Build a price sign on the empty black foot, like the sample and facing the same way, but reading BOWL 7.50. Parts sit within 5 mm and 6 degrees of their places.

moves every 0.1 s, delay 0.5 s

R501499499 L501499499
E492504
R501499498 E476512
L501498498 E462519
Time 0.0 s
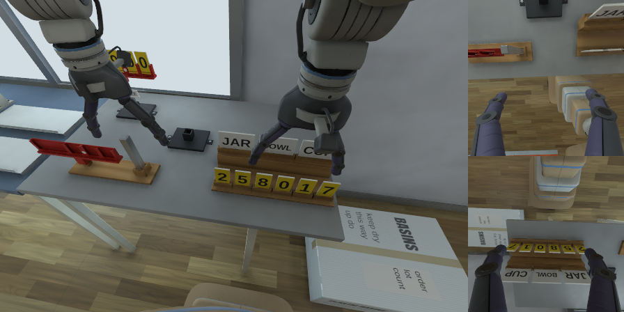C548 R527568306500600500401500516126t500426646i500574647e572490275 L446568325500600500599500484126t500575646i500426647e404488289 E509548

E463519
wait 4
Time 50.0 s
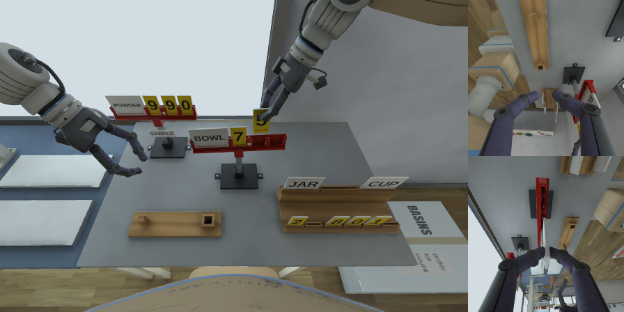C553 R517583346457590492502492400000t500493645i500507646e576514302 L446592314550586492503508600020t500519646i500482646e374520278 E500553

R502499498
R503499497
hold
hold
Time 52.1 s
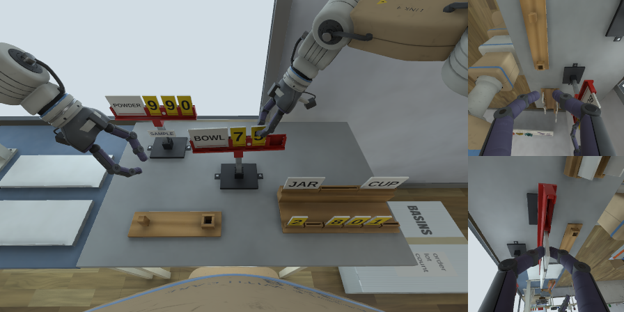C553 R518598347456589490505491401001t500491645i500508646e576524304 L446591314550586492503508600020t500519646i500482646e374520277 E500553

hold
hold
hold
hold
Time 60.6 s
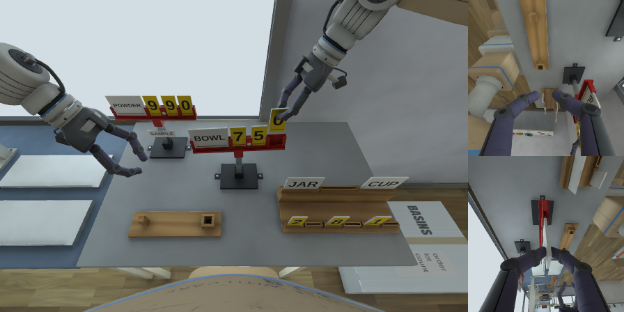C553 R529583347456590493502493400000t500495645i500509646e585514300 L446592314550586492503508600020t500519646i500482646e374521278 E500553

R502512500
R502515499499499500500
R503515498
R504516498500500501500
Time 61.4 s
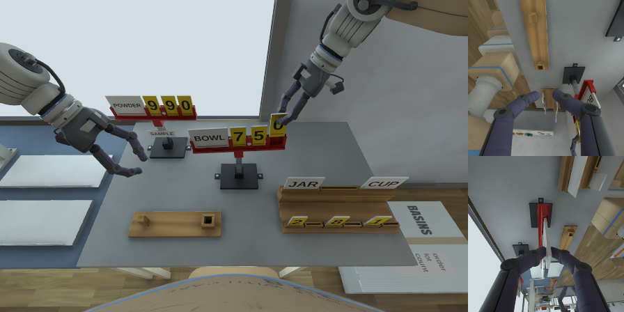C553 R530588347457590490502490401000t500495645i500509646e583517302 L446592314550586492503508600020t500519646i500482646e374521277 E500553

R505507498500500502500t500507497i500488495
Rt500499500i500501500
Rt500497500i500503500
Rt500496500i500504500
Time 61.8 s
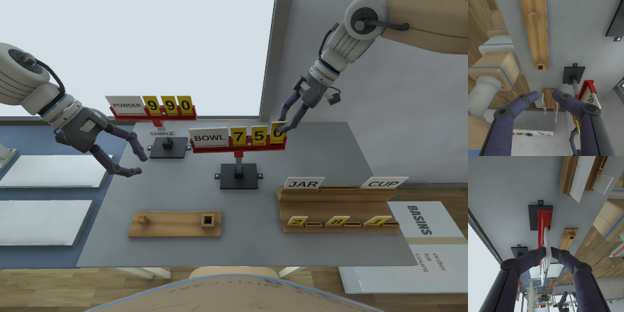C553 R531596347454588489503489401000t500495645i500509646e586522302 L446592314550586492503508600020t500519646i500482646e374521277 E500553

Rt500490500i500507500
Rt500491500
Rt500494500i500503500
hold
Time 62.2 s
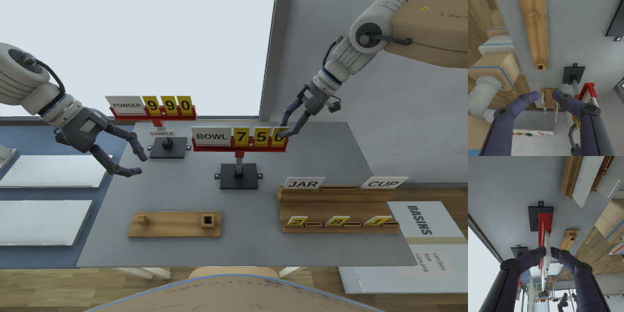C553 R533600347451587490503490401001t500493646i500511646e589526302 L445592314550586492503508600020t500519646i500482646e374521277 E500553

Ri500499500
hold
hold
hold
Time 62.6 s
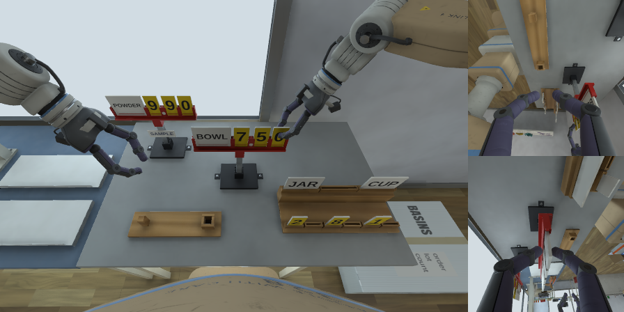C553 R533600347451587490503490401016t500484646i500517646e589526302 L446592314550586492503508600020t500519646i500482646e374521278 E500553

R505486498
R509474497
R516466493
R521466486
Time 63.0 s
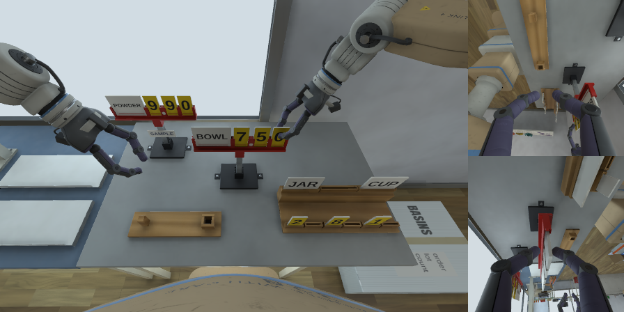C553 R533600347451587490503490401018t500482646i500517646e589526302 L446592314550586492503508600020t500519646i500482646e374521278 E500553

R527479474
R531495464
R533503458
R533505457
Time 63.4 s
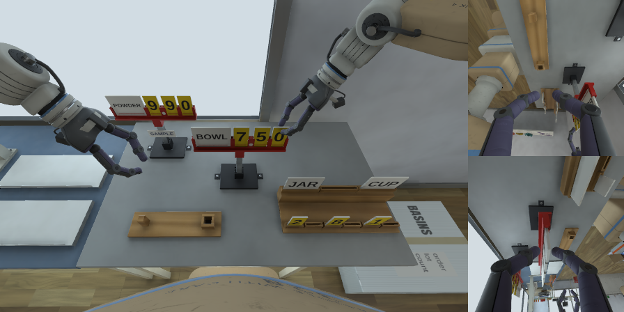C553 R535595347451587490503490401018t500482646i500517646e590522301 L446592314550586492503508600020t500519646i500482646e374521277 E500553

R532506457e539505469
R530505460
R525504466
R518503475
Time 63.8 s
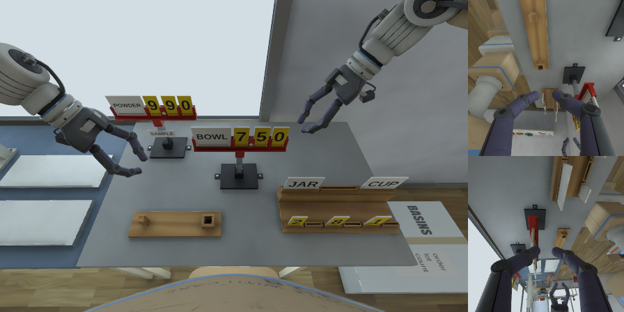C553 R545586338451587490503491400018t500482646i500517646e605518294 L446592314550586492503508600020t500519646i500482646e374521277 E500553

R509501486
hold
hold
hold
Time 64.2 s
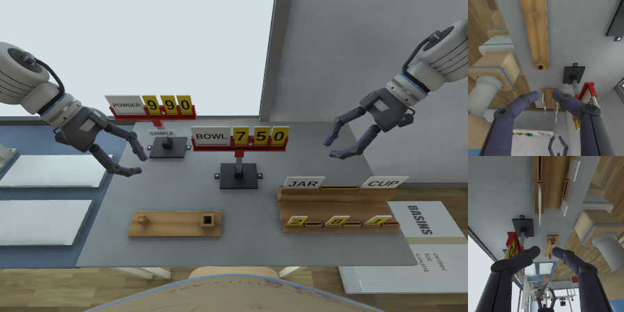C553 R558588321451587491503491400018t500482646i500517646e623520280 L445591314550586492503508600020t500519646i500482646e374520278 E500553

hold
R500499498
hold
R500499499
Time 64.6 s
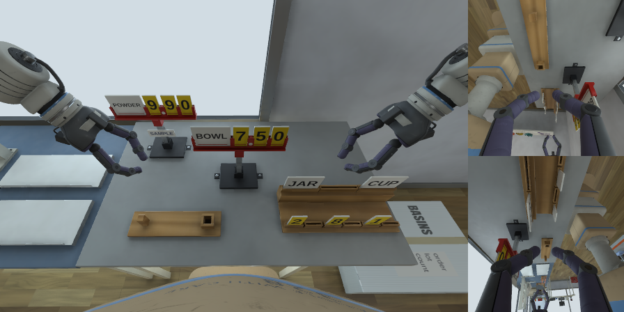C553 R563589314451587490503490401018t500482646i500517646e627522275 L445591314550586492503508600020t500519646i500482646e374520278 E500553

hold
hold
hold
hold
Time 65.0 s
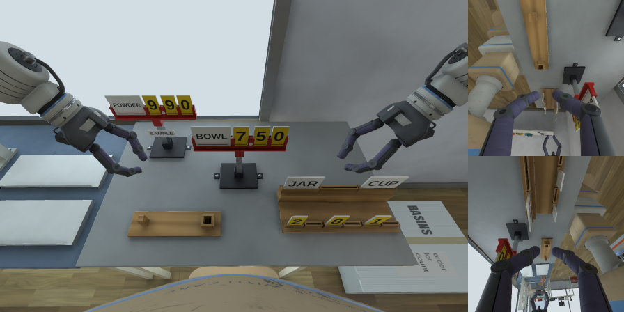C553 R563589314451587490503490401018t500482646i500517646e627522275 L445591314550586492503508600020t500519646i500482646e374520278 E500553

hold
hold
hold
hold
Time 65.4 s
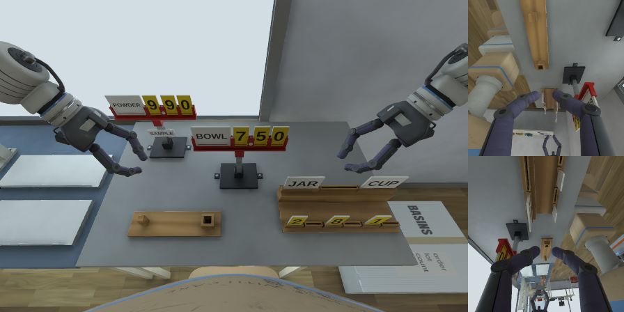C553 R563589314451587490503490401018t500482646i500517646e627522275 L445591314550586492503508600020t500519646i500482646e374520278 E500553

done
